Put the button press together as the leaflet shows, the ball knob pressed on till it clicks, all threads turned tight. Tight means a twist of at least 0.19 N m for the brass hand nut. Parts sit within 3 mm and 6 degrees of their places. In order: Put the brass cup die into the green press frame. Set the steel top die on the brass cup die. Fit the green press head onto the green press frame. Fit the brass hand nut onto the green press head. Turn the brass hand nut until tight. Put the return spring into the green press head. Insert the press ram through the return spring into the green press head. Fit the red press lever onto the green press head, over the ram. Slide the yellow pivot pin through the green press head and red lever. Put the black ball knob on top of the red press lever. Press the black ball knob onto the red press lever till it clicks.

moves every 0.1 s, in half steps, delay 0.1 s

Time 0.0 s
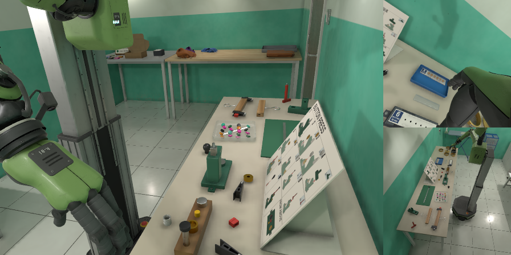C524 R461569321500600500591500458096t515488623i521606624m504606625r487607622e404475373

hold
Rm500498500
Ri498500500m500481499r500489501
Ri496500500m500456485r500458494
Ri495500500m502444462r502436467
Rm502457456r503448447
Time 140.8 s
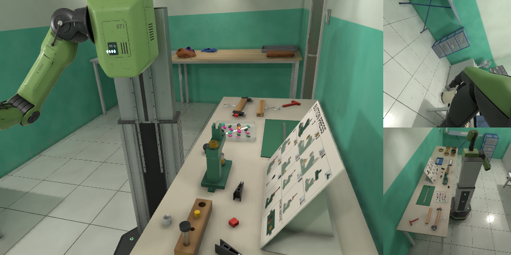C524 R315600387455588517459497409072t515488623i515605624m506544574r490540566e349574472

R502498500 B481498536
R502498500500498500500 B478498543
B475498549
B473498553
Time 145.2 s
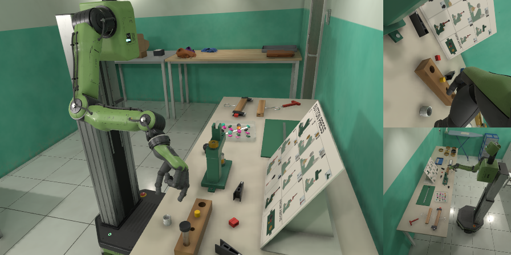C524 R478624408475583450590500456035t515512624i515580625m506544574r490540566e402578475

Rt500501500i500497500m500499500r500499500
R500500500500500500500t500503500i500496500m500500501r500499500
Rt500502500i500497500m500500501r500500501
R500500500t501517497i502483496m500500498r500501498
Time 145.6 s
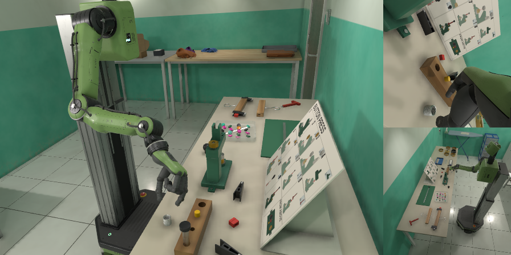C524 R477627407477582448591500459027t515517624i515575625m506543574r490540566e402578476

R500508498t500503500i500497500m500500499r500501500
R499518494500498500500i499504501m500500501
R497528490t499493502m500500501
R495534486500496500500
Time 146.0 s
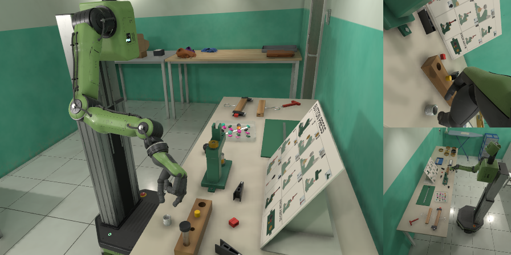C524 R477629407477582448591500460018t515523624i516569625m506543574r490541566e402579476

R495536486
R495534486
R497526490500498500500
R497520492
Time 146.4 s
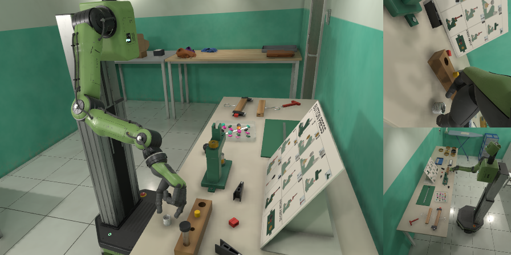C524 R476637403478582447592500461024t515519625i515574626m506543574r490541566e405579476

hold
hold
hold
Rt500508500i500494500
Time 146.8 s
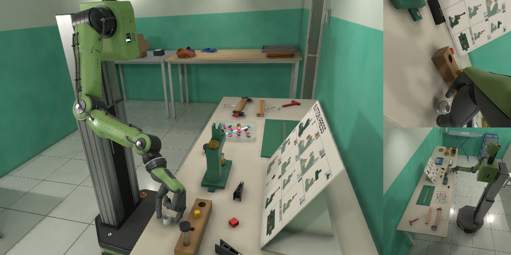C524 R475639403478582447592500462024t515519625i515574626m506543574r490541566e405579477

hold
Ri500494500
Rt500506500i500493500
Rt500506500i500494500
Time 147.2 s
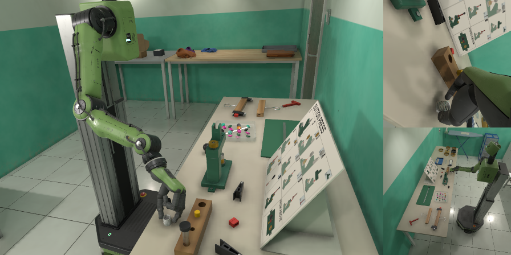C524 R475639403478582447592500462013t515528625i515567626m506543574r490541566e405579477

Ri500493500
Rt500502499i500496499
Rt501507497i501491497m500500499r500500499
Rt501513496i502487496m500500497r500500497
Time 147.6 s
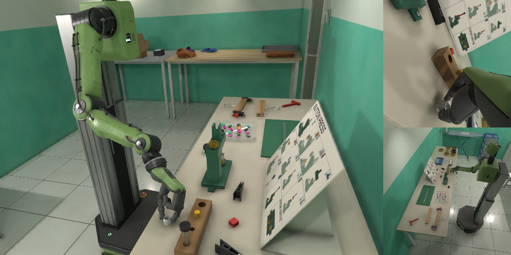C524 R475639403478582447592500462009t515529625i515564626m506543574r490541566e405579477

Rt502517495i503485495
Rm500500497r500500497
Rm500500497r500500497
Rm500500497
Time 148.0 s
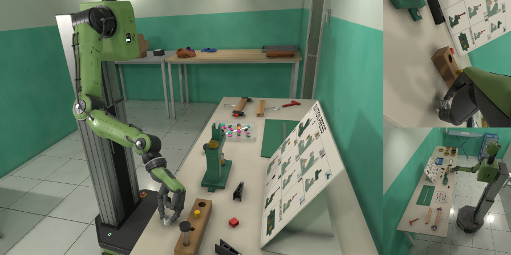C524 R475639403478582447592500462008t515530624i516563626m506544570r490541561e405579477

Rm500500497r500500497
hold
R500494500m500500497r500501497
R500480500500502500500
R502462502500506500500
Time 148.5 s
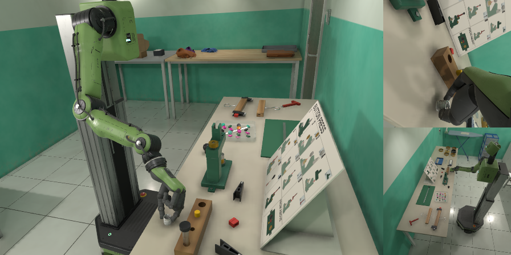C524 R475637403478582447592500461008t515530624i516563626m507544566r490542558e405579476

R506448503500508500500m500501497r500501498
R517436508500506502500
R536426518498500504500
R551420531501496506500
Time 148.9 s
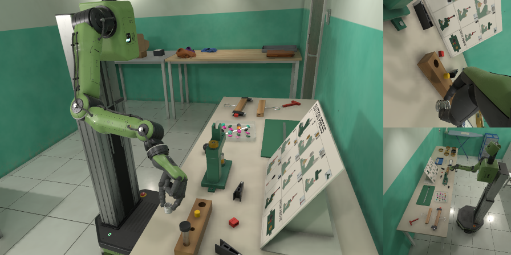C524 R479624405475581448591501458008t515530624i516563626m507545563r490543556e405578475

R561420542501494506500
R561424548503490506500
R560428554503488506500
R558430558505486506500
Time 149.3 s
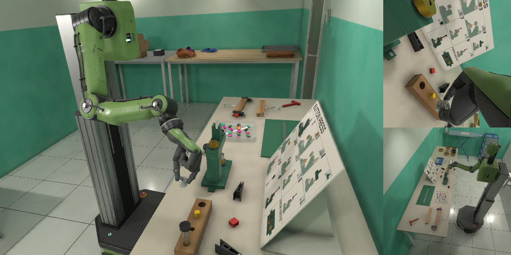C524 R491608414475581447593505464008t515530624i516563626m507545563r490543556e415578476

R559434562505486506500
R559438566507484505500
R557440568507482505500
R556442573506480503500
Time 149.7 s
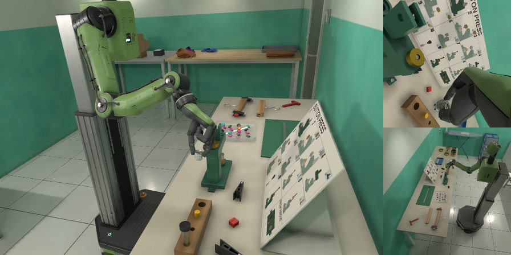C524 R504595428478582448596510476008t515530624i516563626m507545563r490543556e428578481

R554446577506478503500
R553452581508476503500
R553456583508476503500
R551460587509474505500
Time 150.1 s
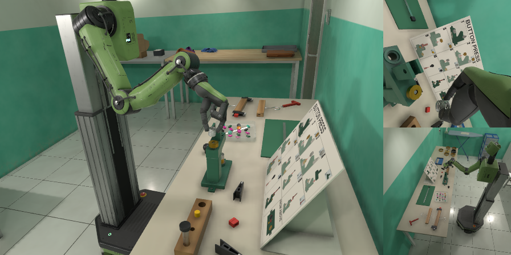C524 R515585444485585449599513493008t515530624i516563626m507545563r490543556e440577489

R547466590509472505500t503515496r500501500
R542480594511470507500
R534496599511470509500
R517524587511474513500
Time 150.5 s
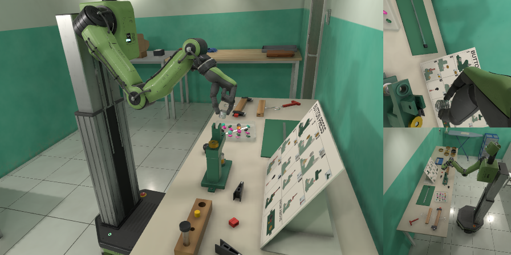C524 R524580463491587452597518515008t517530625i516563626m507545563r490543556e451575499

R492558563510480517500
R479576534506488517500
R479570512503494512500
R488554501
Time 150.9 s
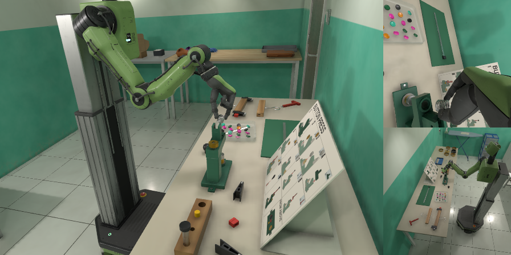C524 R521593472486588455593528526008t517530625i516563626m507545563r490543556e448579506

R494542501
R500526502
R500512502
hold
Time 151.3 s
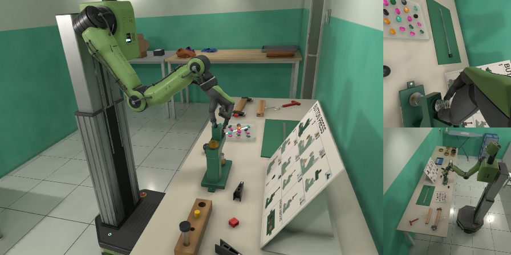C524 R520599472486588455592528526008t517530625i516563626m507545563r490543556e446581507

R500500500
hold
R500502500
R500504500
R500506500
R500504500
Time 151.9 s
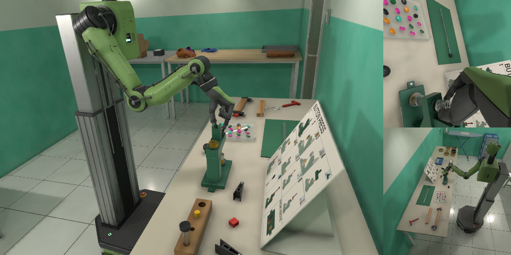C524 R520600472486588455592528526008t517530625i516563626m507545563r490543556e445581507

R500504500
R502502500
R504502498
R506500497498500496500t500515495i501486495
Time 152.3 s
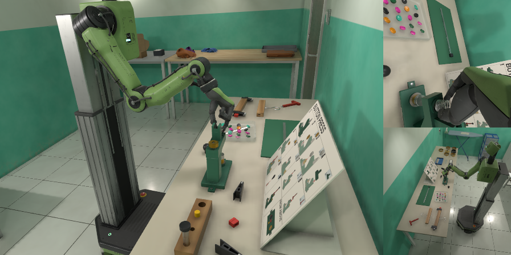C524 R521601472486588455592528526008t517530625i516563626m507545563r490543556e445581507

R502502500497500490500
R496504502492500483500
R492504505489500475500
R490504505489500471500
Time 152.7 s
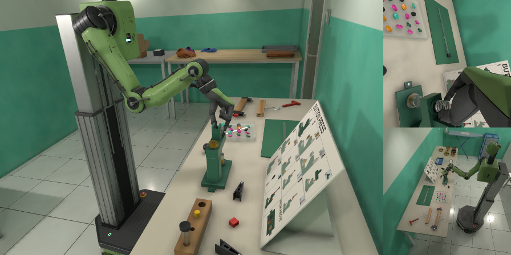C524 R521601472492588453594522525009t515530624i515562625m507545563r490543556e442583508

R490506505489500469500
R490508503489500471500
R492508503490500479500
R496504500495498488500
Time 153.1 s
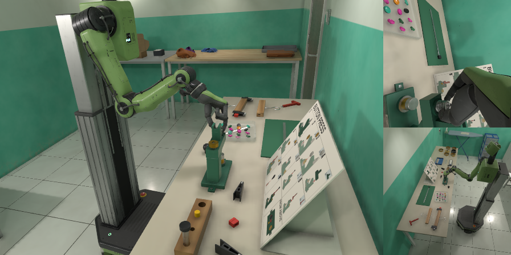C524 R519602472512583445597502524009t515530624i515563625m507545563r490543556e428590513

hold
R502500500500500500500
hold
Rt501508498i501493498
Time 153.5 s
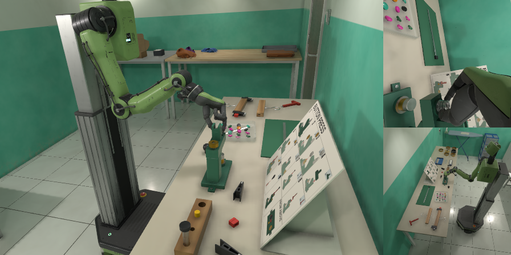C524 R519603472514582444597500525008t515530624i515563625m507545563r490543556e427590513

Rt500501500i500500501
Rt500498500i500501500
Rt500497500i500503500
Rt500496500i500503499
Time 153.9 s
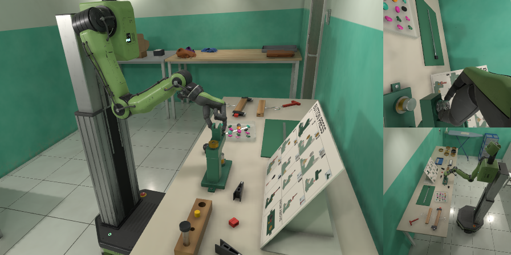C524 R519602472514582444597500525011t515528624i515565626m507545563r490543556e427590513

R500500500t500493500i500507500m500500502r500499502
Rm500500506r500499505
Rt500496500m500498507r500499505
Rm500499507r500499505
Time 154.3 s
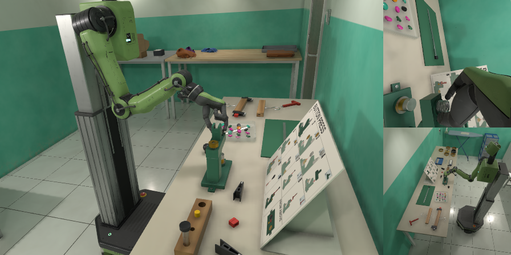C524 R519602472514582444597500525021t515522624i515571625m507544567r490542559e427590513

Ri500501500m500500505r500499505
Rm500501504r500498504
Rm500500502r500499503
Rm500500502
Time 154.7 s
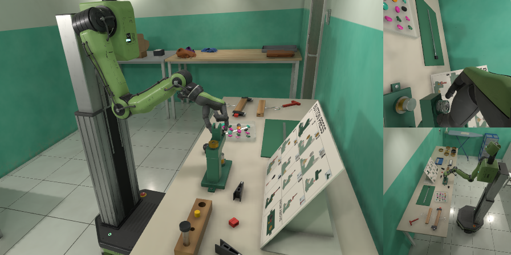C524 R519603472514582444597500525022t515521624i515572625m507544573r490540565e427590513

hold
hold
R499486506t500496500i500504500
R497472512500498500500
R496454519500496500500
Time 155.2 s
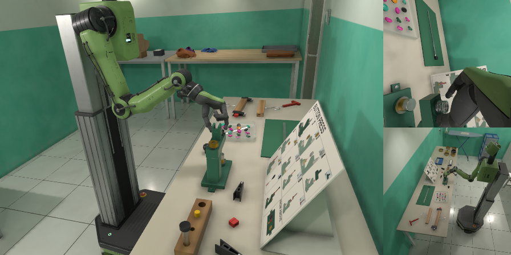C524 R519600474515582444597500525026t515519624i515575626m507544575r490541566e428590514

R492444521500494500500
R491436507496496498500
R487438487490498497500
R485448451483504496500
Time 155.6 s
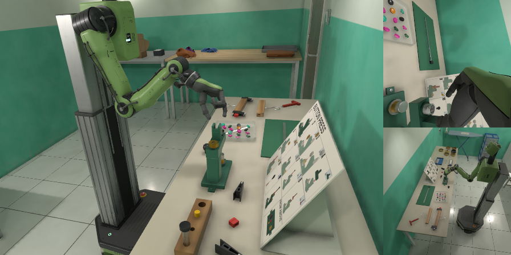C524 R518589476517580443596500528028t515517624i515576626m507544575r490541566e431589514

R484464419481510496500
R486484401482514498500
R487500397486516499500
R490514399490518501500
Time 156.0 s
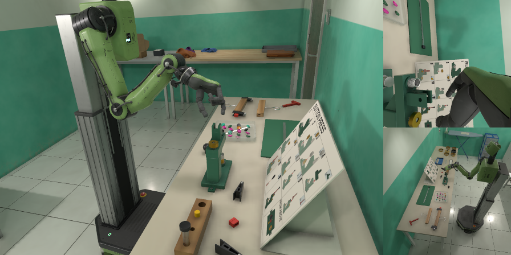C524 R514583456513572431598501519028t515517624i515576626m507544575r490541566e427587499

R488524399494520501500
R486532399496520500500
R484538401498520502500
R480540404500520502500
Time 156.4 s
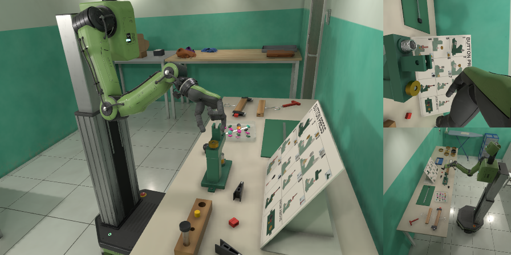C524 R511589435502570428600503505028t515517624i515576626m507544575r490541566e423583487

R478542406502522502500
R474542408502522500500
R472542408502520500500
R468542409502520500500
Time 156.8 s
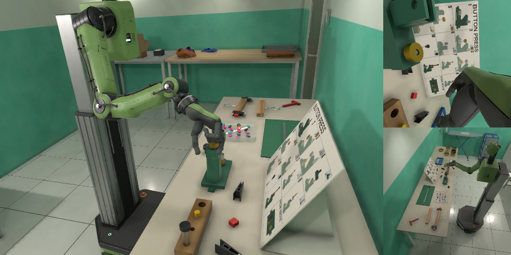C524 R506597418491571430600503491028t515517624i515576626m507544575r490541566e422579480

R464542409502522500500
R462538409502520500500
R460534410502518500500
R462524409500516498500
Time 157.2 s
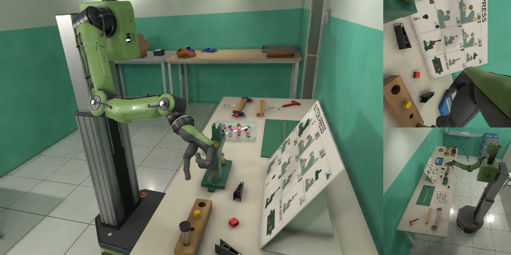C524 R498606397480572434597504475028t515517624i515576626m507544575r490541566e422573472

R465516415498514496500
R475504432496508496500
R485498455496504496500
R494496479
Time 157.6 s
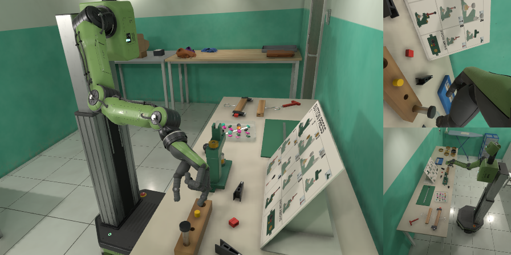C524 R492609382477571434595501468028t515517624i515576626m507544575r490541566e424568467

hold
hold
R498508496
R497518492
R497526488500498500500
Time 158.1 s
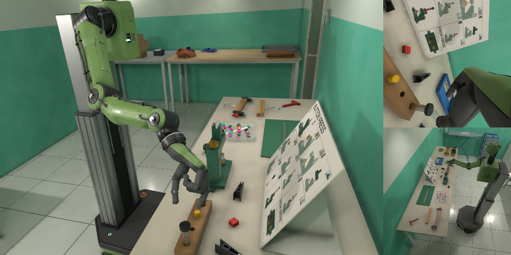C524 R491609381477571433595500467028t515517624i515576626m507544575r490541566e424567467

R497528486
R497528486
R497526486
R497524486
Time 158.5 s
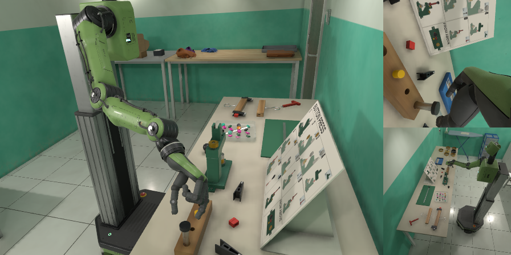C524 R491615378478571433595500468028t515517624i515576626m507544575r490541566e427566466

R497522488500498500500
R497518492
R498512496
R498506498
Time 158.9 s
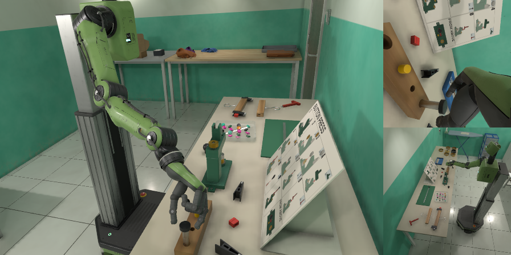C524 R490620376478571433595500469028t515517624i515576626m507544575r490541566e430564466

hold
R500500500
hold
Rt500505500i500495500
Rt500506500
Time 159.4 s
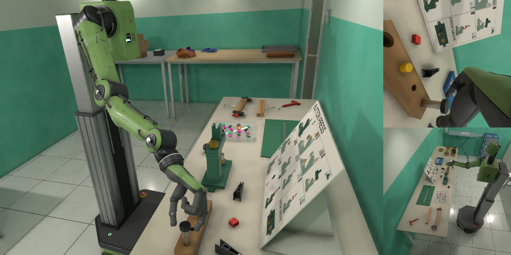C524 R490620376478571433595500469027t515518624i515576626m507544575r490541566e431564466

Rt500506500i500495500
Rt500505500i500495500
Rt500504500i500495500
Rt500504500i500495500
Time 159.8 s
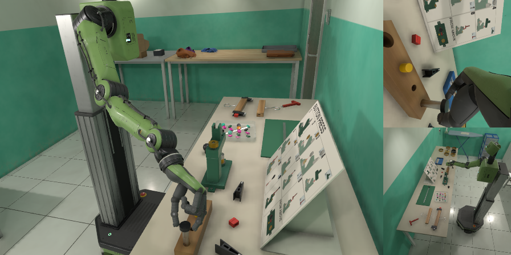C524 R490620376478571433595500469016t515525624i515569626m507544575r490541566e431564466

Rt500504500i500494500
Rt500504500i500494500
Rt500501499i500498499
Rt501507498i501494498m500500499r500500499
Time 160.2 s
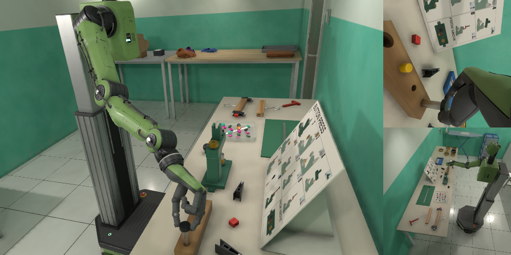C524 R490620376478571433595500469013t515526625i515566626m507544575r490541566e431564466

Rt501512496i502489496m500500497r500500497
Rt501515496i502486496
Rm500500497r500500497
Rm500500497r500500497
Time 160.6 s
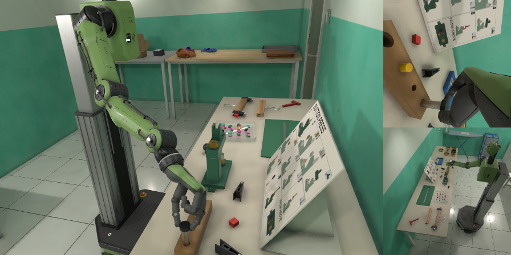C524 R490620376478571433595500469011t515528624i515565625m507544571r490541562e431564466

Rm500500497
Rm500500497r500500497
hold
R500498500m500500497r500501497
R500488500500500500500
R500476500500502500500m500500497r500501498
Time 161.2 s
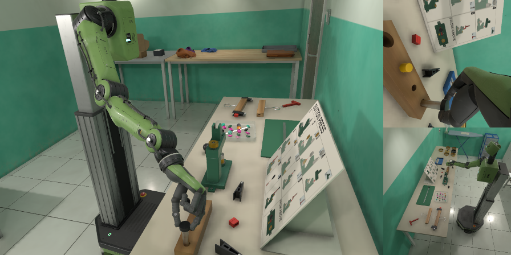C524 R490620376478571433595500469011t515528624i515565625m507544566r490541558e430564466

R500460500500504500500
R502450502500506500500m500500497r500501499
R505442508500504502500
R512444517502504504500
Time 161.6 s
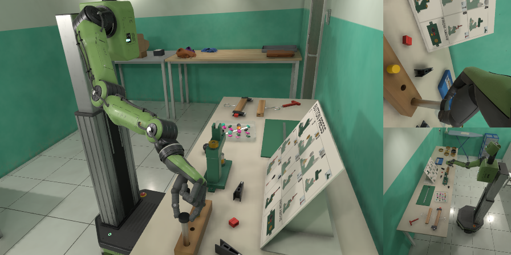C524 R490612376476571434594500466011t515528624i515565625m507544564r490542557e428564465

R530450541505498506500m500501499r500501499
R549454565507492507500
R561458580507488509500
R563460582507486507500
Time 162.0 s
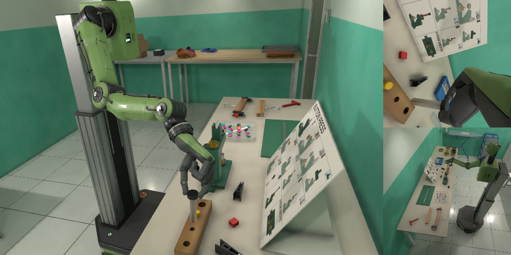C524 R499601388475572435595507470012t515528624i515565625m507545562r490543556e430566468

R563462582506486503500
R561460580506484501500
R559456580506484501500
R557456585506484501500
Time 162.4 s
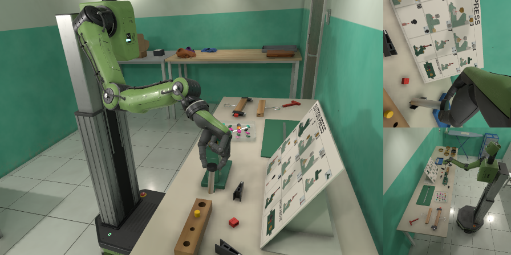C524 R512593404480574436598510481012t515528624i515565625m507545562r490543556e437568474

R553454587504482500500
R549452587504482500500
R545452586504482500500
R541450588504482498500
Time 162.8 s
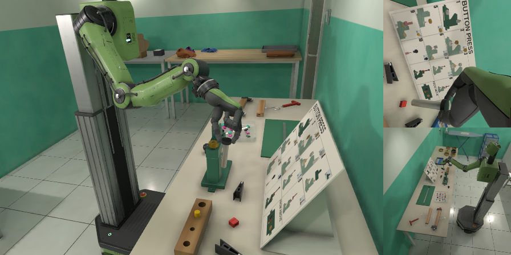C524 R523583422489576436599510494012t515528624i515565625m507545562r490543556e444569481

R536450591504480498500
R532448593504480500500
R524450594504480502500
R516452599504478502500
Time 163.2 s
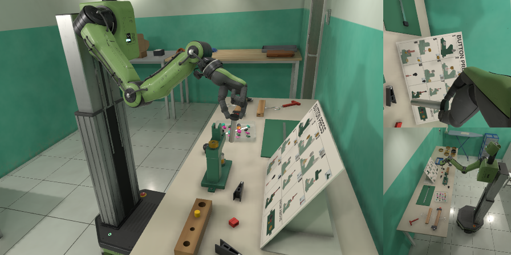C524 R530573441498578437599509509012t515528624i515565625m507545562r490543556e450570489

R507460602504476504500
R496470601503474506500
R480492599503474512500
R469516590504474518500
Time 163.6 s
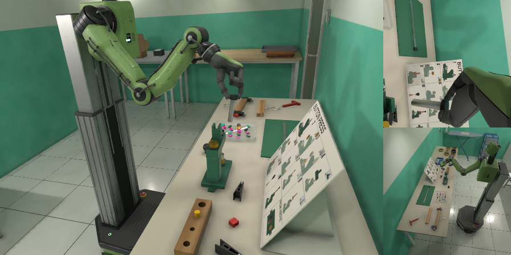C524 R529567462506579440595513527012t515528624i515565625m507545562r490543556e454572499

R472536561504482516500
R481550530503490512500
R491548509
R496536500
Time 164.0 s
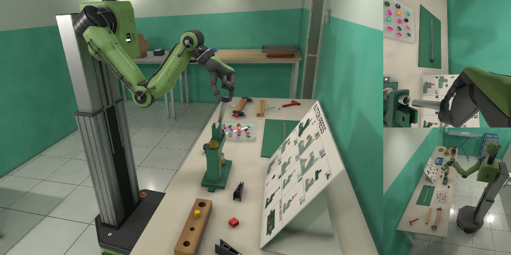C524 R525576471505581442591520536012t515528624i515565625m507545562r490543556e451577506

R500518500
hold
hold
hold
